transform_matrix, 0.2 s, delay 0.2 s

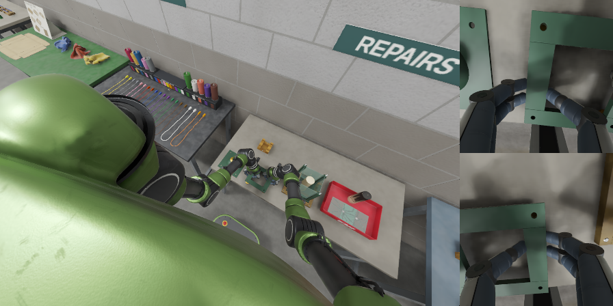R 511 -7 30, 0 -3 -100, 0 -100 3, 22, tips 0 -20 144, 12 19 146, -12 19 146. L 475 117 29, 0 3 -100, -1 -100 -3, 22, tips 0 20 144, 12 -19 146, -12 -19 145. Base. Camera 89 36 1018, 40 26 -88, 54 -84 0
right matrix: 1.000 -0.004 -0.003 0.511 -0.004 -0.999 -0.032 -0.007 -0.002 0.032 -0.999 0.030; gripper: 0.022; thumb: 0.000 -0.020 0.144; index: 0.012 0.019 0.146; middle: -0.012 0.019 0.146
left matrix: 1.000 -0.010 -0.002 0.475 -0.010 -0.999 0.030 0.117 -0.002 -0.030 -1.000 0.029; gripper: 0.022; thumb: 0.000 0.020 0.144; index: 0.012 -0.019 0.146; middle: -0.012 -0.019 0.145
base: 0.000 0.000 0.000

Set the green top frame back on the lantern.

right matrix: 1.000 -0.003 -0.002 0.513 -0.004 -1.000 -0.031 -0.012 -0.001 0.031 -1.000 0.060; gripper: 0.007; thumb: 0.000 0.015 0.123; index: 0.012 -0.010 0.133; middle: -0.012 -0.011 0.132
left matrix: 1.000 -0.011 -0.002 0.477 -0.011 -1.000 0.029 0.113 -0.003 -0.029 -1.000 0.060; gripper: 0.007; thumb: 0.000 -0.017 0.123; index: 0.012 0.011 0.132; middle: -0.012 0.010 0.132
